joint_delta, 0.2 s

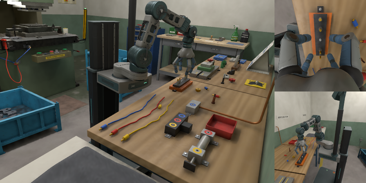R joints 7 -82 11 108 0 60 108, 314 322 116, 0 1 -100, 84 -54 -1, 81, tips 0 -50 157, 50 0 157, 0 50 157, -50 0 157. Torso joints 576. Base. Camera 1023 -812 492, -66 65 -39, 68 73 5

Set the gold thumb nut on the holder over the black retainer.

R497503496494500512500501t500500501i500500500m500500500r500500500 B500500500
